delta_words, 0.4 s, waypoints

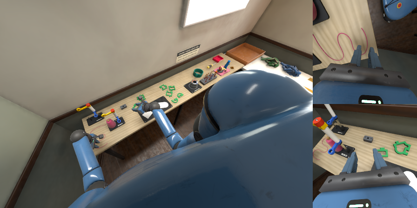R -175 737 465, -74 57 36, 44 0 90, 47. L -451 830 186, 0 100 2, 10 2 -99, 24. Base. Camera 895, 0 83 56, 100 0 0

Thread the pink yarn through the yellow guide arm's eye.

R right 0 tipaway 0 L left 6 down 10 near 9 tipnear 1 ccw 11 B500500500
